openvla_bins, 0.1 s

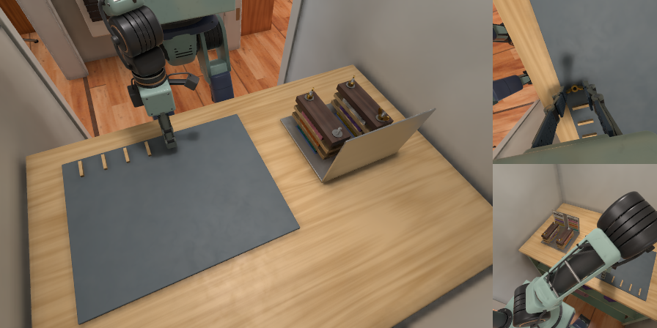R -203 -77 698, -5 54 84, 40 79 -47, 38. Base. Camera 605, 5 -53 -84

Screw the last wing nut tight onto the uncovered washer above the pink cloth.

133 120 114 127 129 130 48 128 128 128
